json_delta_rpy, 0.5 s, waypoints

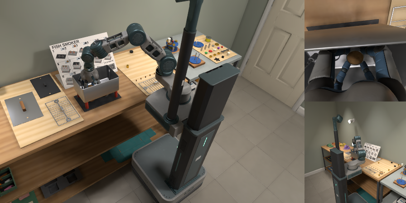R 445 409 107, 12 -1 -99, 77 64 9, 48, tips 0 -33 157, 33 0 157, 0 34 157, -33 0 157. Base. Camera -636 827 1063, 55 -48 -68, -59 -80 9

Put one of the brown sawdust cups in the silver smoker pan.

{"arm": {"position": {"x": -4.4, "y": 0.8, "z": -6.0}, "rotation": {"roll": -0.1, "pitch": 2.9, "yaw": 0.0}, "grip": 0.21, "thumb": {"thumb_x": 0.0, "thumb_y": 10.7, "thumb_z": -3.5}, "index": {"index_x": -17.8, "index_y": 0.0, "index_z": -6.4}, "middle": {"middle_x": 0.0, "middle_y": -17.8, "middle_z": -6.6}, "ring": {"ring_x": 18.9, "ring_y": 0.0, "ring_z": -7.4}}, "base": {"forward": 0.1, "left": 0.0, "turn_left": 0.0}}
